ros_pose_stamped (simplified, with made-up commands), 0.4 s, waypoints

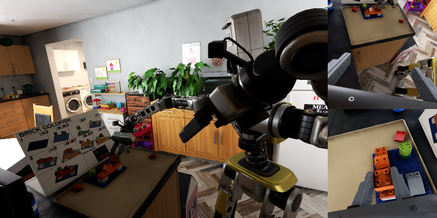R 535 -373 1002, 68 44 -59, 54 -84 0, 30. L 457 171 1283, 1 -74 -68, -100 -5 3, 110. Base. Camera 703 417 1413, -49 -84 -25, -85 52 -7
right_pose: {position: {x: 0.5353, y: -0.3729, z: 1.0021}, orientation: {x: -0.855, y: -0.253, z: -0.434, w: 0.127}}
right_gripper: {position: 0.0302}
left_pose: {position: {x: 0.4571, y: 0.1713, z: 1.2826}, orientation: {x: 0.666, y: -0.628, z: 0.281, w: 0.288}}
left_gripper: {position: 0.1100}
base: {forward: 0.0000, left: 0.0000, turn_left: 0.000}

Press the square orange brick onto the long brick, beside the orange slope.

right_pose: {position: {x: 0.5510, y: -0.3599, z: 0.9956}, orientation: {x: -0.855, y: -0.252, z: -0.435, w: 0.127}}
right_gripper: {position: 0.0000}
left_pose: {position: {x: 0.4572, y: 0.1714, z: 1.2828}, orientation: {x: 0.666, y: -0.627, z: 0.281, w: 0.289}}
base: {forward: 0.0006, left: -0.0001, turn_left: 0.000}
